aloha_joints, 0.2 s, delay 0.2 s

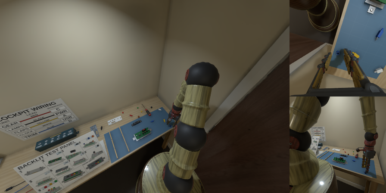R joints 40 31 3 127 0 19 25, 373 -287 908, 0 1 -100, 91 41 0, 46. Torso joints 278. Base. Camera 49 153 1772, 64 -30 -71, -43 -90 0
[0.701, 0.534, 0.053, 2.223, 0.007, 0.336, 0.442, 0.35, 0.278, 0.000, 0.000, 0.000]

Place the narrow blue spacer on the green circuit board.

[0.706, 0.592, 0.083, 2.195, 0.008, 0.273, 0.436, 0.22, 0.278, 0.000, 0.000, 0.000]
